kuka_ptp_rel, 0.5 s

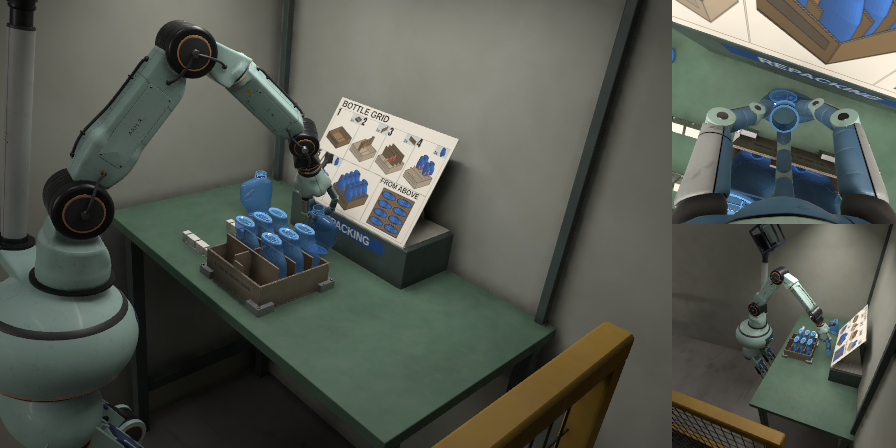R joints 11 23 101 30 28 67, 572 -61 131, 41 13 -90, -16 -96 -21, 28, tips 0 -22 146, 19 12 146, -18 10 146. Torso joints 268. Base. Camera -447 -1148 805, 64 64 -43, 74 -67 10

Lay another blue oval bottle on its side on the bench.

PTP_REL {A1 1.59, A2 -4.17, A3 -12.28, A4 -11.26, A5 18.07, A6 10.65}
GRIP(12.9)
SET_index({index_x 1.2, index_y -2.0, index_z -0.3})
SET_middle({middle_x -1.1, middle_y 0.4, middle_z 0.2})
